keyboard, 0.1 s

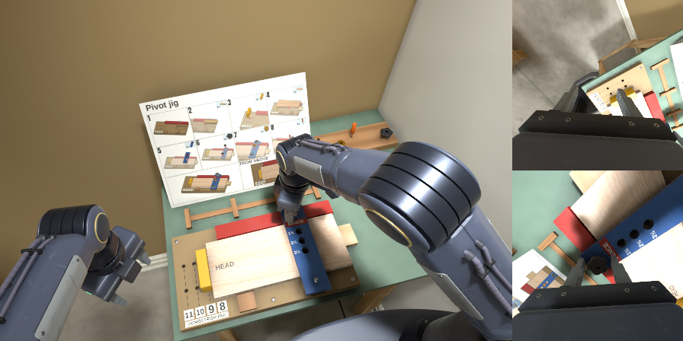R 60 736 394, 0 100 0, -35 0 -94, 48. L -267 633 192, 0 100 0, 38 0 92, 73. Base. Camera 1673, -3 82 57, 100 4 0

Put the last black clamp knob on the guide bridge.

R> r4 w1
